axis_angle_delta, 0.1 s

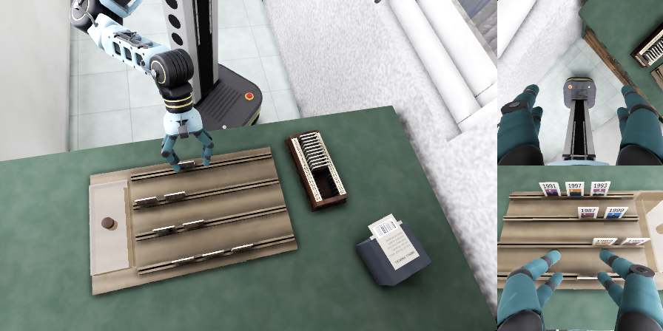R 332 -571 105, 42 -39 -82, -69 -72 -1, 54, tips 19 -35 131, 19 35 131, -19 35 131, -19 -35 131. L 493 -4 336, 0 0 -100, 0 -100 0, 112, tips 19 66 131, 19 -66 131, -19 -66 131, -19 66 131. Base. Camera 556 -771 759, -14 38 -92, 84 54 10

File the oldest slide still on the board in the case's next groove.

right position: -1.6 -1.0 -1.4; rotation: -0.38 0.45 -0.81 0.8; gripper: 5.4; index: 0.0 0.0 0.0; middle: 0.0 0.0 0.0; ring: 0.0 0.0 0.0
left position: 0.0 0.0 0.0; rotation: -0.22 -0.97 -0.07 0.1
base: 0.0 0.0 0.0
